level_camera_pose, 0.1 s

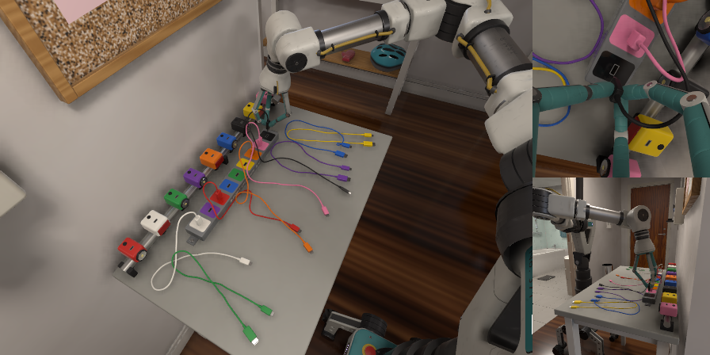R -24 604 696, -18 98 11, -85 -21 48, 2, tips 0 -14 197, 3 2 198, -3 2 198. Base. Camera 681, -3 79 62, 100 4 0
R494651424482598511415479548002t500500500i500500500m500500500 B500500500

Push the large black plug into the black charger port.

R493653422483598511416479550048t500528488i463479476m537479477
